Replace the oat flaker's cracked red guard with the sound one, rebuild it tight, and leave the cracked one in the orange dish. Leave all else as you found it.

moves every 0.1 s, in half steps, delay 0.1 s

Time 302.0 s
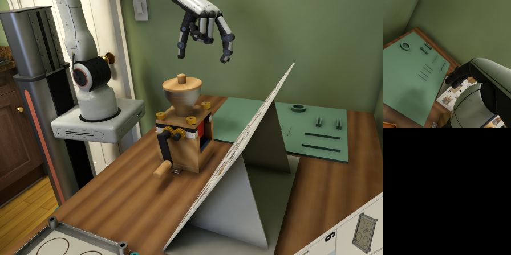C527 R504551472494599492590502457123t522494677i533638678m509638678r486557594l469555585e386490537

R482480499511498494500
R490490497508500497500
hold
hold
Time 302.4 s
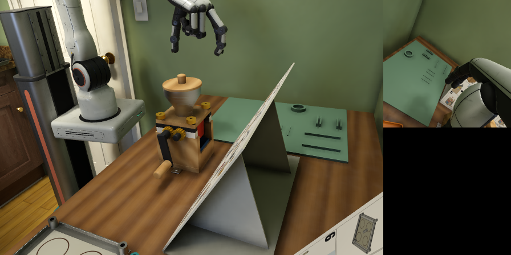C527 R501546473500600500591500459123t522494677i533638678m509638678r486557594l469555585e384490540

R500500500
hold
hold
hold
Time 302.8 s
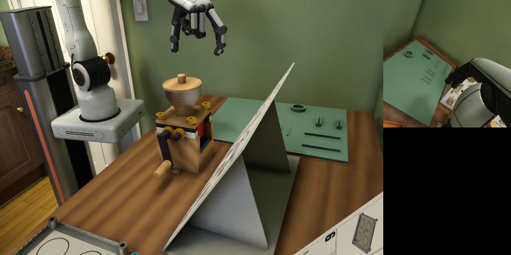C527 R501546473499600501591501459123t522494677i533638678m509638678r486557594l469555585e385490540

hold
hold
hold
hold
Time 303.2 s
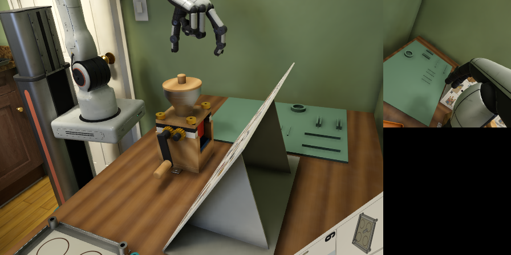C527 R501546473499600501591501459123t522494677i533638678m509638678r486557594l469555585e385490540

hold
hold
hold
hold
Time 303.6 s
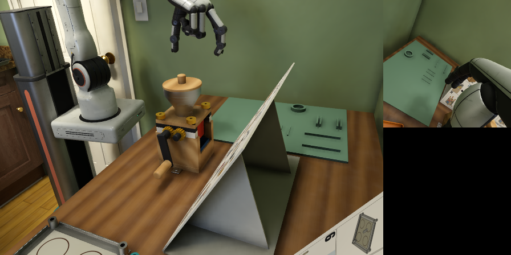C527 R501546473499600501591501459123t522494677i533638678m509638678r486557594l469555585e385490540

done
